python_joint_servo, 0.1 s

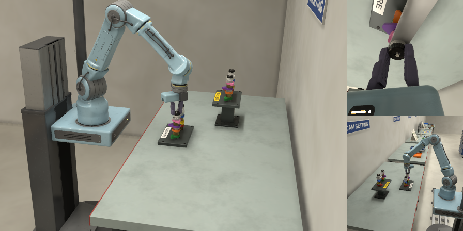R joints 32 25 20 110 -26 55 31, 498 -127 139, 0 0 -100, 78 63 0, 24. Torso joints 511. Base. Camera 789 -1773 783, -17 91 -37, 98 20 2
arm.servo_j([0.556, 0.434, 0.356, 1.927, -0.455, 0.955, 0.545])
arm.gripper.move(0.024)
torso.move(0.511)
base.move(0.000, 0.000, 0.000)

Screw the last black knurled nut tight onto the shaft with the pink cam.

arm.servo_j([0.461, 0.431, 0.213, 1.912, -0.378, 0.942, 0.977])
arm.gripper.move(0.015)
